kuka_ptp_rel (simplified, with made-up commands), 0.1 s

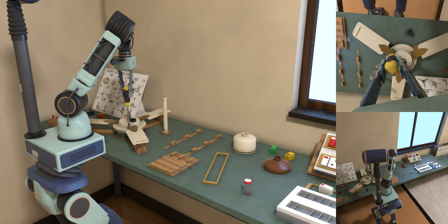R joints 53 37 92 112 -37 77 -148, 404 100 256, -4 -2 -100, -34 94 -1, 31. Torso joints 322. Base. Camera -651 -1167 689, 69 65 -31, 67 -74 -3

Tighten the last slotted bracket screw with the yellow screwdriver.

PTP_REL {A1 0.51, A2 -2.77, A3 -1.93, A4 0.09, A5 3.12, A6 -1.97, A7 9.00}
GRIP(21.8)
